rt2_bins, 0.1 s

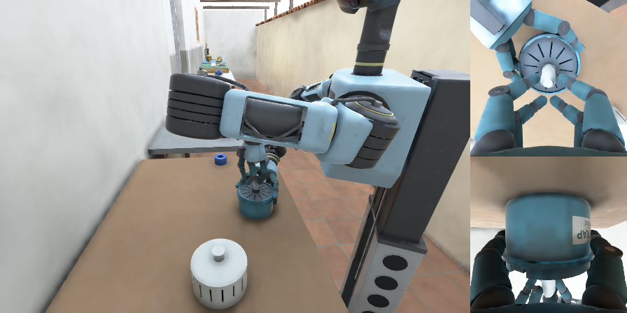R 303 26 58, 7 91 -40, -100 7 0, 111, tips 19 -64 131, 19 63 132, -19 65 131, -19 -67 129. L 317 51 127, 2 -2 -100, -74 68 -3, 25, tips 19 20 131, 19 -21 131, -19 -10 128, -19 10 128. Base. Camera 134 656 525, 33 -83 -45, -93 -37 -1

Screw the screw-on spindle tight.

0 128 128 128 128 128 128 36 128 128 128 128 128 128 128 128 128 128 128 128 125 129 128 128 128 171 197 128 128 128 128 128 128 128 125 128 128 131 128 128 128 128
